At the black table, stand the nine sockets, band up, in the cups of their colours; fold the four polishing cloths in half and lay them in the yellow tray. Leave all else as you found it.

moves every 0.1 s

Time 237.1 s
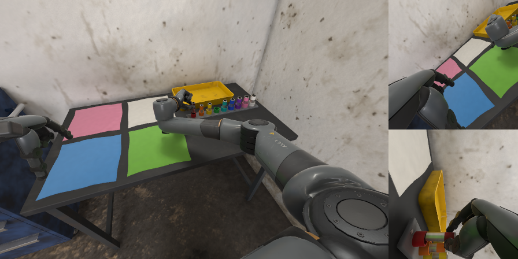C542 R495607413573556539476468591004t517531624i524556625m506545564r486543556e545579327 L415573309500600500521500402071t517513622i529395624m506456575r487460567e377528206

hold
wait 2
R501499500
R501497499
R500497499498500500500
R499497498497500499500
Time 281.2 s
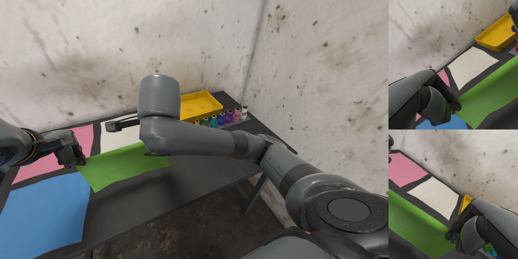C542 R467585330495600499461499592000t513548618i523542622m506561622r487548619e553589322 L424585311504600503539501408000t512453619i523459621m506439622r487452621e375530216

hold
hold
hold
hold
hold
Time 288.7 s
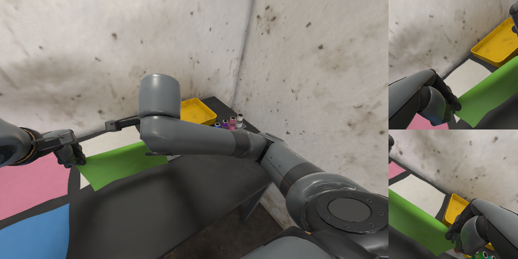C542 R468584330495600499461499592000t513548618i523542622m506561622r487548619e553589322 L424585311505600503539501408000t512453619i523459621m506439622r487452621e375530216

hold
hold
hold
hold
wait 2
R498494502e501490505 L499494502
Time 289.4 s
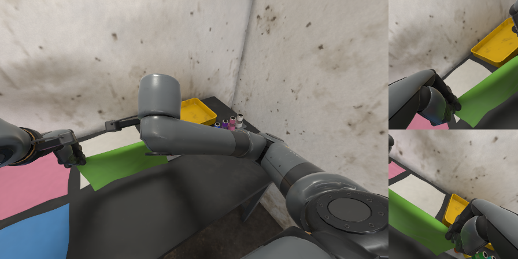C542 R467584330495600499461499592000t513548618i523542622m506561622r487548619e553589322 L424584311505600503539501408000t512453619i523459621m506439622r487452621e375530216

R497487505e503479510 L497487504501500500500
R495480508501499501500e504470513 L495480507502499501500
R494475511502499501500e505464514 L494476509
R495471516502499501500e507460513 L495473515502499501500
R496471522502499502500e512459510 L497473522502499501500
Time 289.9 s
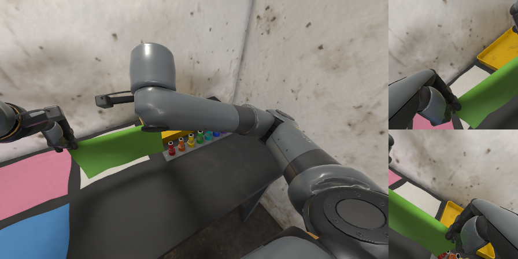C542 R465572336494600502460496591000t513548618i523542622m506561622r487548619e556572329 L421572317503600506541504409000t512453619i523459621m506439622r487452621e376528218

R501477529502498502500e519464505 L502479528502499501500
R506486534e522477500 L507487531502499501500
R510494536501498501500e520491497 L511494533502498501500
R513499537 L512498534
R514501538501499501500 L513501534501499501500
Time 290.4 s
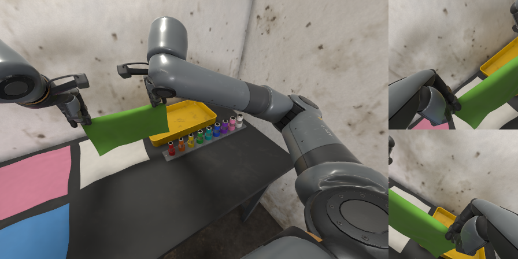C542 R469568355493600503457494590000t513548618i523542622m506561622r487548619e565562329 L425568334502600508543506410000t512453619i523459621m506439622r487452621e378528236

R513501538502499501500 L514501535501498501500
R513501536502498501500 L514502535502498501500
R514501536e507505497 L514502534
R513502536501499501500e506507497 L514501534502499501500
R513502536501498501500 L513501534502498501500
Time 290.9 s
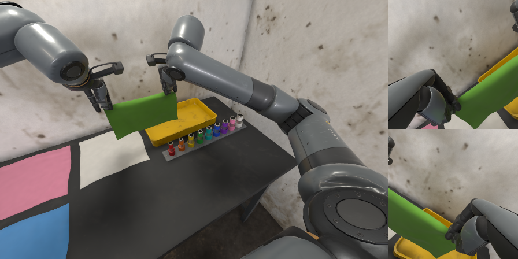C542 R475568372492600505455492589000t513548618i523542622m506561622r487548619e569563327 L432568351501600510545508411000t512453619i523459621m506439622r487452621e386529255

R513501537502498501500 L513502534
R514501537 L514502534501498500500
R513502536501499501500 L514501534502498501500
R513502536501499501500 L514501534
R513501536502499501500 L514501534502499501500
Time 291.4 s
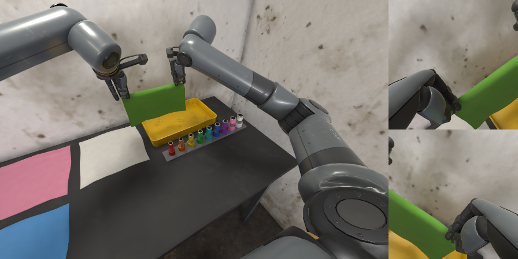C542 R483569394490599507452490587000t513548618i523542622m506561622r487548619e570563327 L440569371499599511548510413000t512453619i523459621m506439622r487452621e398530270

R513501536502498501500 L514501535502498501500
R513502536 L513502534
R513502536501499501500 L513502534502499500500
R511505536502498501500 L512504533502498500500
R510508535 L510507533503498501500
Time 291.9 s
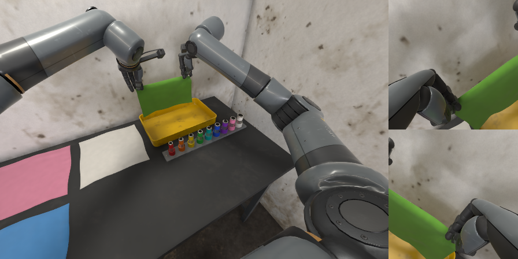C542 R489571414489599508449487585000t513548618i523542622m506561622r487548619e566562329 L448571389498599513551512415000t512453619i523459621m506439622r487452621e415532282

R508515533502499501500 L508514532
R505520529 L505520529503500501500
R500525522502500501500 L500524523503500501500
R498525516503501501500 L497525517
R497521510 L496521511502500501500
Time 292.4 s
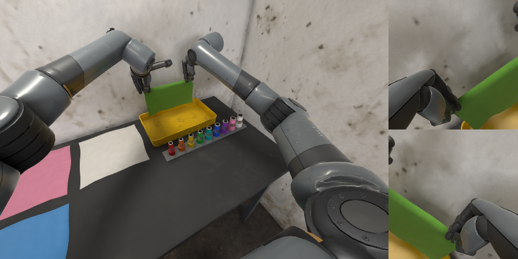C542 R490583427487599511449484585000t513548618i523542622m506561622r487548619e559564330 L449583402496599516551516415000t512453619i523459621m506439622r487452621e431539289

R498515507501500501500 L498515507
R499507504 L499507503
L499502501
hold
R500499499
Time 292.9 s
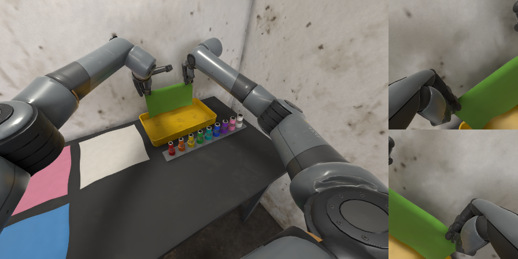C542 R490585428487598512449483584000t513548618i523542622m506561622r487548619e557565330 L449586403496598517550517415000t512453619i523459621m506439622r487452621e433542290

hold
hold
hold
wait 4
R499503502502500501500 L499503501502500501500
R498506503503500501500 L498506503503500502500
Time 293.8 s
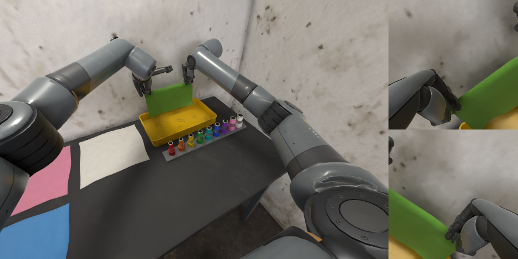C542 R490586429486598513449482584000t513548618i523542622m506561622r487548619e558566330 L448586404495598518550518416000t512453619i523459621m506439622r487452621e432542289

R497511504504500502500 L497510505504499502500
R498514504504501502500e505508497 L497513504504499502500
R501517499e508508497 L500517498501500501500
R505516493499500499500 L504517492499500499500
R508516488497500498500 L507516488497500498500
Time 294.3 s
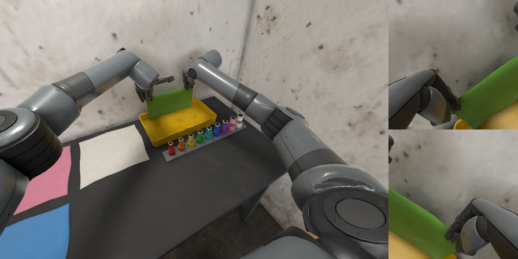C542 R490594428485598516450479584000t513548618i523542622m506561622r487548619e561570328 L449594403494597521551522417000t512453619i523459621m506439622r487452621e430544289

R509514486497500498500 L508515486497500498500
R508514485497500499500 L509515485497500498500
R509514486497500498500 L508514485497500498500
R509515486497500498500 L508514486496500498500
R508514486496500498500 L508515486496500498500
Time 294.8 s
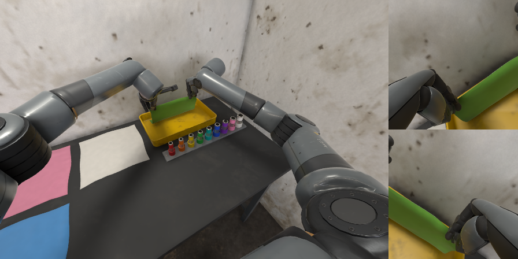C542 R495602420488599511449485585000t513548618i523542622m506561622r487548619e568574325 L453602395497599515551515415000t512453619i523459621m506439622r487452621e425546288

R508514486496500498500 L508515486496500498500
R508514486496500498500 L508515486496500498500
R509515486497500498500 L508514486497500498500
R509515487497499498500 L509514486497500498500
R508515487497499498500 L508515486497500498500
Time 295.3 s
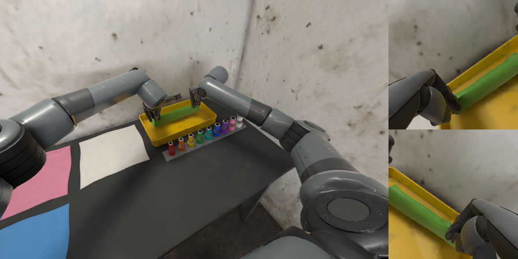C542 R499610412492600504448492585000t513548618i523542622m506561622r487548619e574577322 L458610388501600509552508415000t512453619i523459621m506439622r487452621e422548287

R508514486497500498500 L508516486497500498500
R508515486497500498500 L508515486497500498500
R508514487497500498500 L508514487497500499500
R507514489497500499500 L507514488497500499500
R506513490498500499500 L506513490497500499500
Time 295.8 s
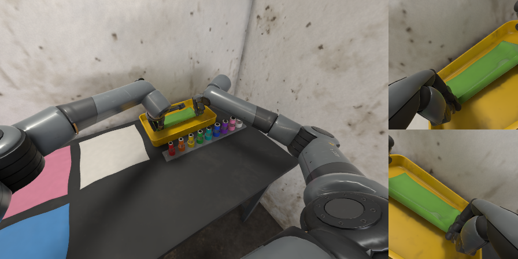C542 R503618405494600499448498586000t513548618i523542622m506561622r487548619e579579319 L462618381503600504552502414000t512453619i523459621m506439622r487452621e420551287

R504510492498500499500 L505510492498500499500
R504507494 L503507494499500499500
L501503497
hold
hold
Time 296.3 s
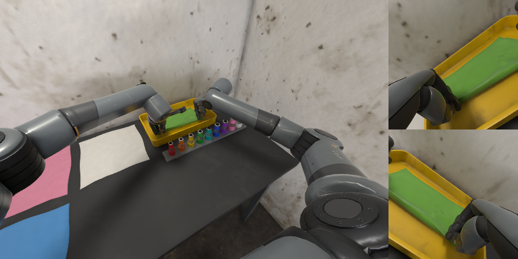C542 R505621403495600498448499586000t513548618i523542622m506561621r487548619e581580317 L463621379504600503552500414000t512453619i523459621m506439622r487452621e420552287

Rm500499500
Rt504492506i500505502m500501503r500500502
Ri501509503r500504502
Rt505495504m500499502
Rt503488503i501514502m500499501r499511501 Lt507484492i499511494m500504499r500499500
Rt502482502i501513501m500505500r499515501 Lt505498499i500497501m500497501r499490502
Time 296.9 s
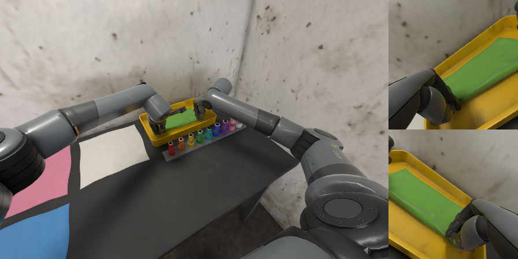C542 R505621403495600498448499586000t514541622i524553624m506561625r487555621e581580317 L463621379504600503552500414000t512453619i523458622m506439623r487451621e420552287

Rt501477502i502521502m500511500r498518500 Lt501521504i502475504m500486502r498480502
Rt502480500i502517500m500514500r498518500 Lt499533505i503463503m500481502r497471500
Rt502482500i502520500m500515500r499512500 Lt500532504m500484501r498478499
Rm500511500r499511500 Lt504519501i502480499m500491500r499489499
Li501492499r499494499
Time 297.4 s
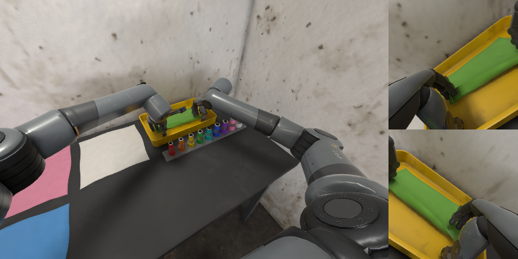C542 R505621403495600498448499586049t516514623i526579625m506580625r485578621e581580317 L463621379504600503552500414049t514486623i526421625m506419625r485422622e420552287

Lt504503500i500497500
hold
Rr500501500
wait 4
R500498500 L500498500
R500494500 L500494500
R499488500 L500488500
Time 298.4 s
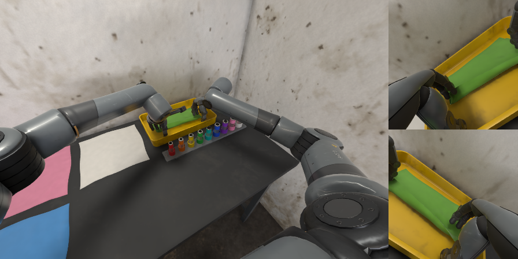C542 R505620403495600498448499586052t516512623i527581625m506581625r484581621e581579317 L463620379504600503552500414052t517488623i527419625m506419624r484419621e420552287

R499481500 L499482500
R499477501 L499477501
R499476501 L499476501
R499478501 L500478501
R499481501 L499482501
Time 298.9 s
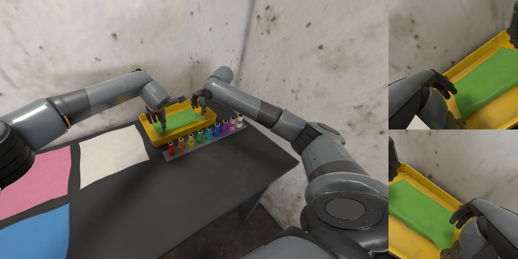C542 R504609404495600498449499586052t516512623i527581625m506581625r484581621e581576319 L463609379504600503552500414052t517488623i527419625m506419624r484419621e419546286

R500487500 L499487501
hold
R500498500 L500498500
hold
hold
R493500496 L494500496
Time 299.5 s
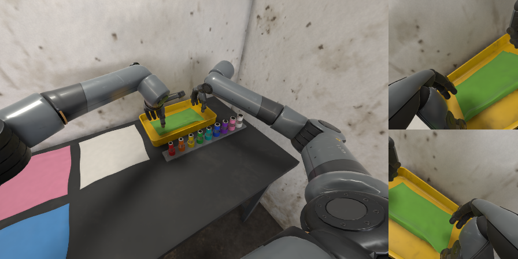C542 R504605404495600498449499586052t516512623i527581625m506581625r484581621e580574320 L463605379504600503552500414052t517488623i527419625m506419624r484419621e419545286

R486500492 L486500492
R478500488 L478500488
R472499485 L472499485
R466499482 L467499481
R462499480 L463500479
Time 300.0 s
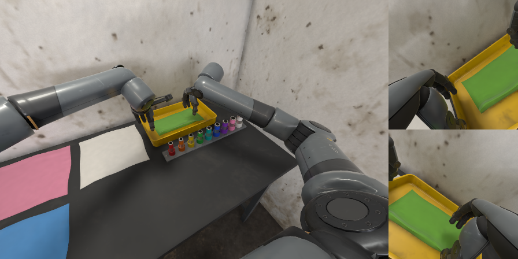C542 R492605397495600498449499586052t516512623i527581625m506581625r484581621e576576321 L451605373504600503552501414052t517488623i527419625m506419624r484419621e406543280

R461500479 L461500478
R461500479 L461499478500501500500
R461499479 L462499478
R462499479e477501507 L462499479
R461499479e476500506 L461499479
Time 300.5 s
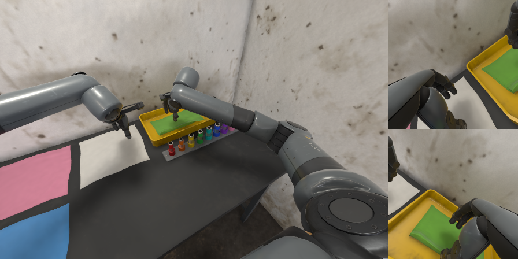C542 R471605386495600498449499586052t516512623i527581625m506581625r484581621e564579325 L430605361504600504551501414052t517488623i527419625m506419624r484419621e390541265

R461500479 L461500479
R461500479 L462499479
R462500478 L462499478
R462499479 L461499478
R461499479 L462499479
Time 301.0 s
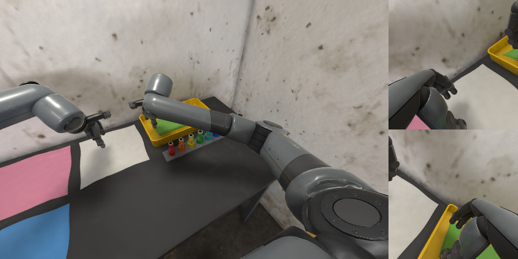C542 R450605375495600498448499586052t516512623i527581625m506581625r484581621e550580327 L409605350504600504551501414052t517488623i527419625m506419624r484419621e380540248

R461500479 L461500479500500500500
R463504479 L463503480
R469515483500501500500 L470515482
R478527488e484507495 L478527487
R489534494e495510495 L488534494
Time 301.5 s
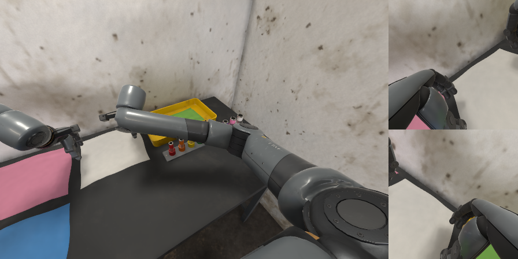C542 R433611366495600498449499586052t516512623i527581625m506581625r484581621e535582325 L392611341504600504551501414052t517488623i527419625m506419624r484419621e375541235

R497533499 L496533499
R501527501 L501526500
R501519500 L501519500
R500510499 L500510500
hold
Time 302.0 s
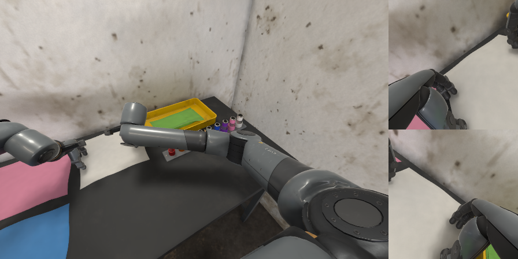C542 R432623365495600498449499586052t516512623i527581625m506581625r484581621e535586323 L391623340504600504551501414052t517488623i527419625m506419624r484419621e375545237

hold
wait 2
L500500500
R500501500 L500501500
R500503500 L501503500
R500504500 L501503500
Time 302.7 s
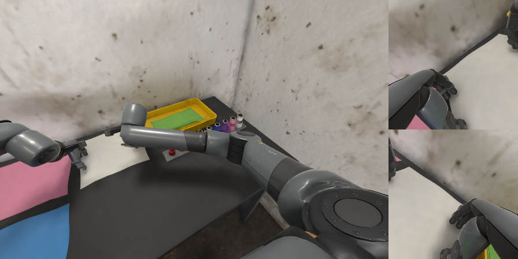C542 R432624365495600498449499586052t516512623i527581625m506581625r484581621e535587323 L391624340504600504551501414052t517488623i527419625m506419624r484419621e375546237

R500504500 L500503500
R500503500 L500503500
R500503500 L500504500
R500504499 L501504500
R500505499
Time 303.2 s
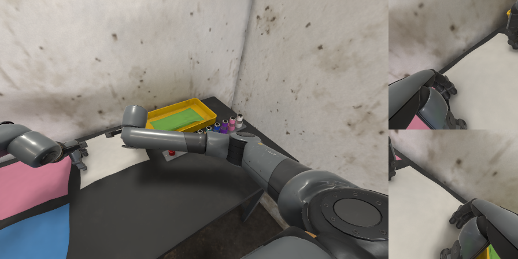C542 R431625365494600499449498586052t516512623i527581625m506582624r484581621e535587323 L390625341504600504551502414052t516488623i527419625m506419624r484419621e374546238

R499505500
R499505500 L500505500
Rt501500500 Lt501499501
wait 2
Rt501505500i500495500m500496501r500495500 Lt500495500i500505500m500505500r500505500
L500504500
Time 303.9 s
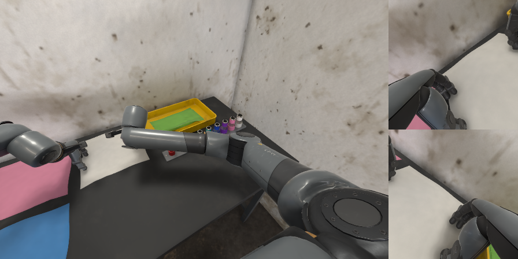C542 R431625365494600499449498586052t516512623i527580625m506581624r484580621e535587323 L390624341504600504551501414051t516487624i527420625m506419624r484420621e374546238

Ri500495500r500495500 Li500505500r500505500
Rt500505500i500495500m500501500r500495500 L500504500500500500500t501495500i499506500m500505500r500505500
Ri500495500m500501500r500495500 Li499506500r500505500
Rt500504500i500495500r500494500 Li499506500m500505500r500505500
Rt500504500i500495500r501494500 Lt501495500i499506500m500505500r500505500
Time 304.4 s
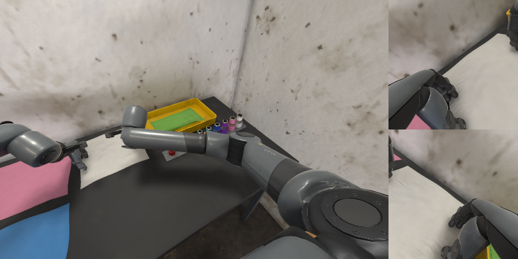C542 R431625365494600499449498586043t517517623i526571625m506582624r485572621e535587323 L390624341504600504551501414043t516486624i526429625m506425625r485428621e374546238

Rt500504500i500495500r501494500 L499505501t501494500i499506500m500505500r500505500
Rt500505500i500495500r501494500 Li499506500m500505500r500505500
Ri499495500r501494500 Lt501498500i499507500m500505500r500505500
Rt500506500i499495500r501494500 Li499507500m500505500r500505500
Rt500502500i499494500r501494500 Li499507500m500506500r500505500
